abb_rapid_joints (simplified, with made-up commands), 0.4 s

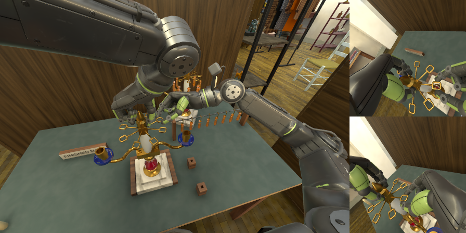R joints 54 54 -42 117 105 -51 47, 411 -63 287, -36 80 -47, 91 41 0, 7, tips 15 31 124, 15 60 125, 6 44 65, -10 41 57, -21 41 52. L joints 143 -2 -113 98 118 -95 136, 383 -1 316, 0 0 -100, -56 -83 0, 30, tips 15 -24 124, 24 -69 125, 6 -69 125, -10 -40 66, -21 -39 60. Torso joints 345. Base. Head -15 42. Camera 103 -24 571, 72 -19 -67, -26 -97 0
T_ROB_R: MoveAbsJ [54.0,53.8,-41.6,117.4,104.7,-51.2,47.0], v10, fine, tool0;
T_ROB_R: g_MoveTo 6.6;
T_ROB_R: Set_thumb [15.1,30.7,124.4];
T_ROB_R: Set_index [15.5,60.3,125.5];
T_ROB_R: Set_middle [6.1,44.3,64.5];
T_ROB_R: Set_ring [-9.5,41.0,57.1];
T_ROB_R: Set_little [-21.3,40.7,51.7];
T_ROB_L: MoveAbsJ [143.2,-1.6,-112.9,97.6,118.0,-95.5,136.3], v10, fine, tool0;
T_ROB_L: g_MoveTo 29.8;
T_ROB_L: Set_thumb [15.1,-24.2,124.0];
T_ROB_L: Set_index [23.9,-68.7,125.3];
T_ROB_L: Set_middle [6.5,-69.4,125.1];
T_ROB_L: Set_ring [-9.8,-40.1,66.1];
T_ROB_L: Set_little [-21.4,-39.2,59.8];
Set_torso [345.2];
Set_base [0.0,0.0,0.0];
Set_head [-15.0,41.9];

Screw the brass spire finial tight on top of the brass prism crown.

T_ROB_R: MoveAbsJ [53.7,54.7,-41.7,118.7,103.4,-50.0,48.9], v20, fine, tool0;
T_ROB_R: g_MoveTo 0.0;
T_ROB_R: Set_thumb [16.2,45.5,120.2];
T_ROB_R: Set_index [17.8,46.5,121.2];
T_ROB_R: Set_middle [6.1,45.2,63.0];
T_ROB_R: Set_ring [-10.5,42.0,56.2];
T_ROB_R: Set_little [-21.1,41.0,51.2];
T_ROB_L: g_MoveTo 29.1;
T_ROB_L: Set_thumb [15.3,-24.5,123.9];
T_ROB_L: Set_index [23.8,-68.0,125.3];
T_ROB_L: Set_ring [-9.9,-40.1,66.3];
T_ROB_L: Set_little [-21.2,-39.2,59.8];
Set_base [-0.1,0.0,0.0];
